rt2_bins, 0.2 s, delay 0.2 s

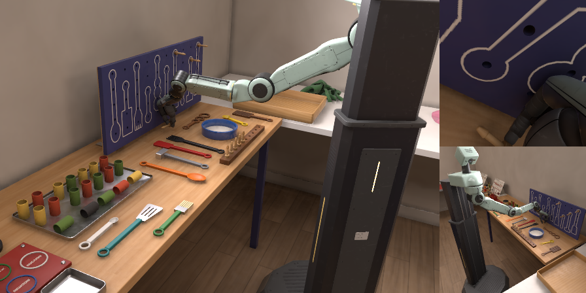R 483 658 46, 14 -19 -97, 80 59 0, 4, tips 20 39 149, 22 70 151, 8 53 80, -13 50 71. Base. Camera -1281 648 744, 90 -11 -42, -10 -99 5

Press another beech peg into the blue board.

0 128 119 140 127 130 135 255 128 128 128 128 128 128 128 128 128 128 128 128 128 128 128
